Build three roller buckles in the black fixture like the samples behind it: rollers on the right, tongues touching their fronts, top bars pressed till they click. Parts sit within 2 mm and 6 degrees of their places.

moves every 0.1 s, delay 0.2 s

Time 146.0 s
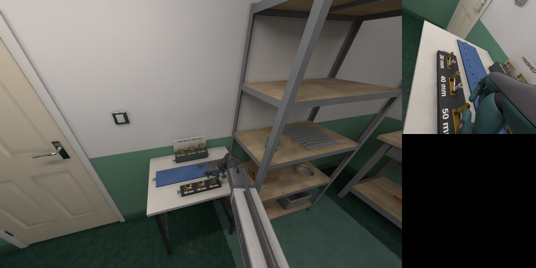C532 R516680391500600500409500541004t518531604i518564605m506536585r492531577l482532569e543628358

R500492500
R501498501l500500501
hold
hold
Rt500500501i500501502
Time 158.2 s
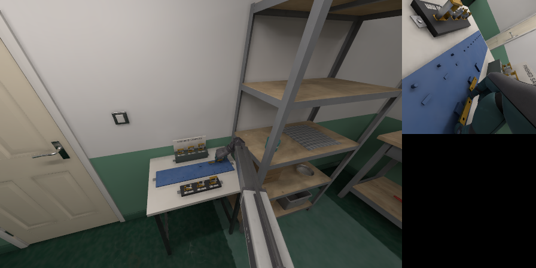C532 R536692445491594533403499477029t514514622i515578623m506537587r491532578l482532570e564641414

Rm500498496
Rt501509499i501490499m500498496r500499496l502499496
Rt501510499m500498496r500499496l501499496
Rm500499496r500499496l501499496
R501498500m501499496r500499496l501500496
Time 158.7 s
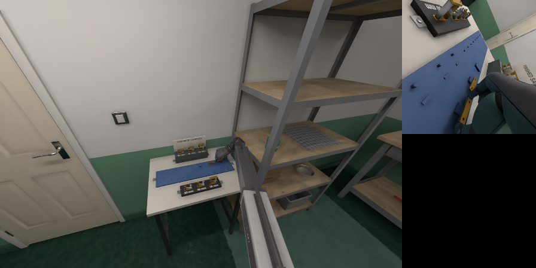C532 R536692445491594533403499477026t515514622i516577623m506534582r492530574l483531565e564641414

R501489500m501499496r500499496l501500497
R500479499m500499496r500499496l501500497
R496470493m500499496r500499496l500500498
R491468485m500499496r500500496
R483476473500499500500
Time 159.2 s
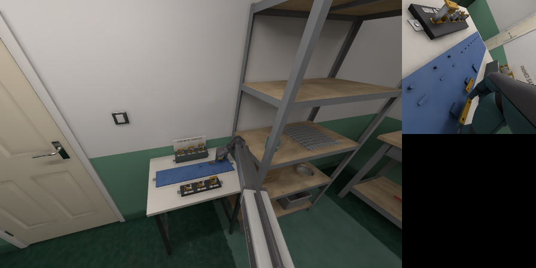C532 R536686444491594533403499477025t515514622i515577623m507532575r492529568l484530559e564634412

R477488463m500500497r500500497l500501499
R474495458
R473498457500499500500
R474498458m500501499r500500497
R473498457
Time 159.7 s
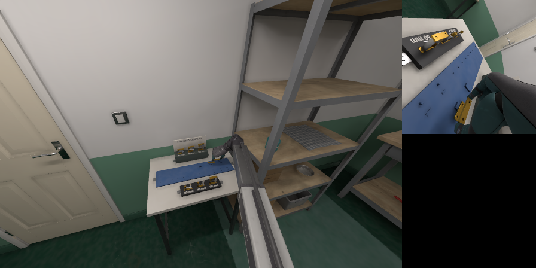C532 R527677429491594533403499476025t515514622i515577623m507532571r492528565l483531557e556628398

R474498457499499501500
R473499457
R474498457499499500500
R473498457499498500500
R475498459
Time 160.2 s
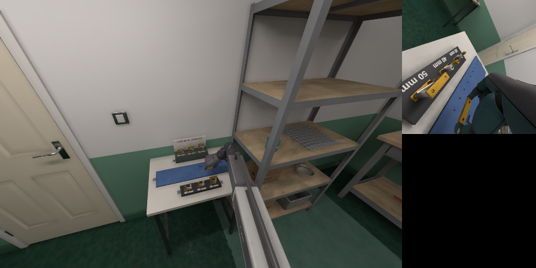C532 R511676404491594533403499475025t515514622i515577623m507533570r492528564l483531556e541627371

R476500462
R484506474
R492511486
R498509496
hold
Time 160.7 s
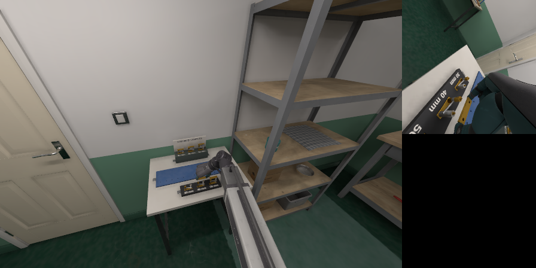C532 R499677386491594533404500473025t515514622i515577623m507533570r492528564l483531556e533628355

R501500501
hold
R501500500
R501501500501499500500
R501503501502499500500
R501503501
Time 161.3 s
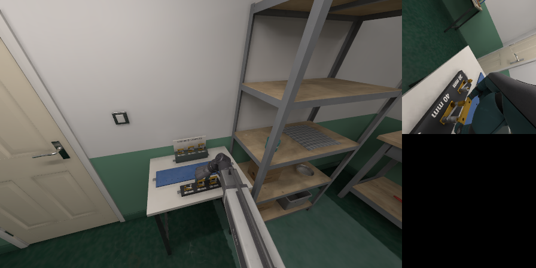C532 R499679385490594532404499473025t515514622i515577623m507533570r492528564l483531556e532629355

R501503501
R501503501
R501503500
hold
hold
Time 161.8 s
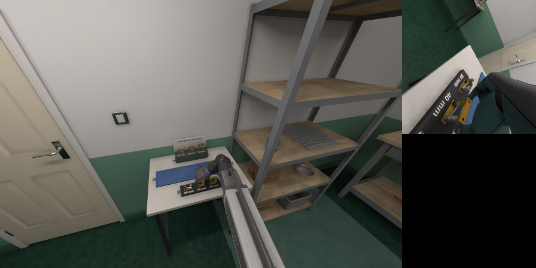C532 R499680385490594534404500472025t515514622i515577623m507533570r492528564l483531556e532631355

hold
Rt501505499i500496500r500500499
Rt500499500i500499500r501500500
Ri500501500r499500500
Rr499500500
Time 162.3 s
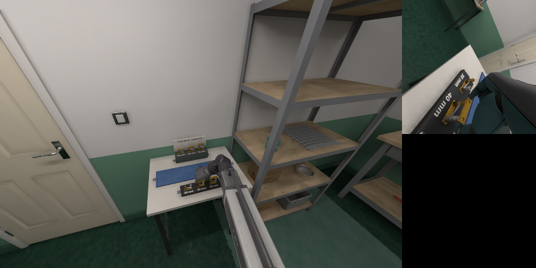C532 R499681385490594534404500472026t515514622i515578623m507533570r493528564l483531557e532631355

Rt500499500i500501500
Ri500501500
Rt500495500i500505500m500500501
Rt500495500i500507500m500501508r500501505l500501504
R501500501t500497500m500501511r500501506l500500506
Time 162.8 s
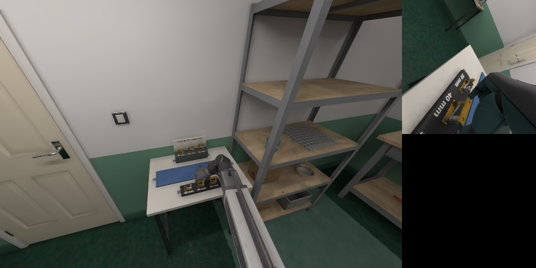C532 R499681385490594534404500472029t515512622i515579623m507533570r492528564l483531557e532631355

Rm499502511l500500510
Rt500501500i500501500m499503508r499502508l500500505
Rm500502505
R501494501r500501503l500501502
R502485502m500501502r500501502l500501505
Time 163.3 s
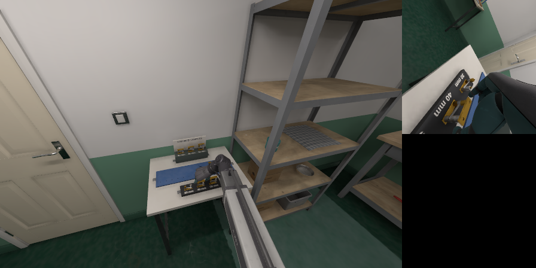C532 R499681385490594534404500472037t515508622i515586623m506535585r491531575l482531565e532631355

R506482512499501500500t500503499i500497500r500500502l500501505
R511489528t500506500i500492501r500500501
R516499541498501500500t500499500i500499500
R518507545497501500500t500499500i500498500
R520510548497502500500t501509499i501489500m500499498r500499497l501500499
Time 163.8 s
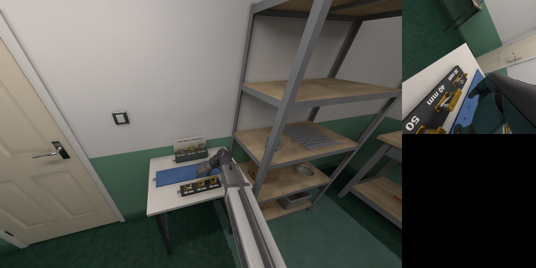C532 R503675395491594532404499473032t515512622i515581623m506536586r491531578l482532570e535626365

R519511547498502499500t500499500i500501500m500500501r499500500l500500501
R519511547498502499500t500499500m500500501r499500500
R519511547r500500501
R519511547498502499500
R519510545498502499500
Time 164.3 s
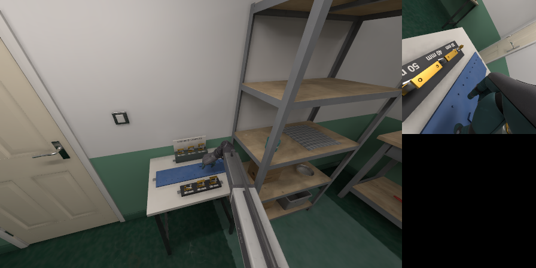C532 R513681420492596528403499476032t515512622i515582623m506536587r491531578l482532570e543631392

R517509541r500500499
R514508533499501500500
R510505522
R505502510
hold
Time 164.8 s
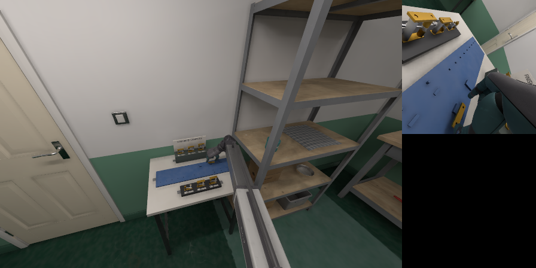C532 R520686439493597524402499478032t515512622i515583623m506536587r491531578l482532570e549635411

hold
R500499500
hold
R500499500
R500499500
R500499500
hold
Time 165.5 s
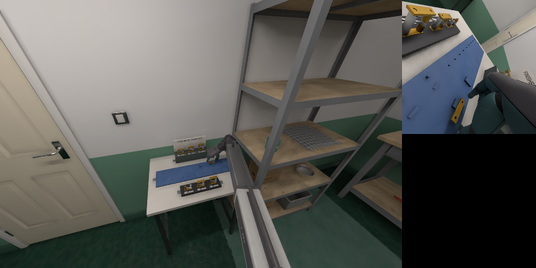C532 R520686439494597525402499478032t515512622i515583623m506536587r491531578l482532570e549635412

hold
R501505500
R500511499
R500513499
R500512500
R501507500
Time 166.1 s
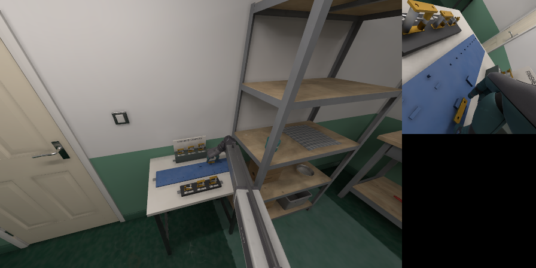C532 R520689439493597525402499478032t515512622i515583623m506536587r491531578l482532570e549638411

R501502500
hold
Rt500503500i500499500
Rt500504500i500497500
Rt500504500
Ri500496500
